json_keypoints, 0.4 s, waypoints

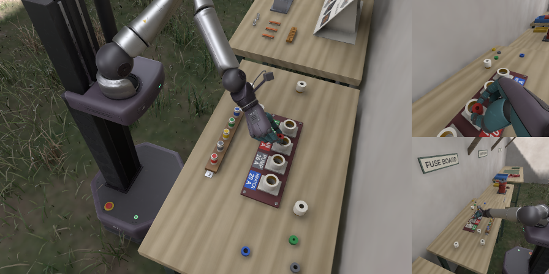R 617 42 61, 65 24 -72, 35 -94 0, 10, tips 16 29 125, 15 63 125, 6 43 69, -10 41 61, -22 41 55. Base. Camera 618 -614 848, -23 57 -79, 93 37 0
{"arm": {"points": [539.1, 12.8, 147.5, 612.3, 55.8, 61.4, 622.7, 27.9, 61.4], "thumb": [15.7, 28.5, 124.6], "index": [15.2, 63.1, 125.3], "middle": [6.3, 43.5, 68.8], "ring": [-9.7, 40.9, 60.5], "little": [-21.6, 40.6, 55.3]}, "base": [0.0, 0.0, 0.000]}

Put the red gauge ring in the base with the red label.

{"arm": {"points": [545.9, 13.4, 148.9, 615.2, 50.7, 57.8, 622.2, 32.0, 57.6], "thumb": [15.7, 32.7, 123.7], "index": [15.6, 58.9, 124.1], "middle": [6.2, 43.4, 68.9], "ring": [-9.8, 40.5, 61.0], "little": [-21.2, 40.3, 55.6]}}
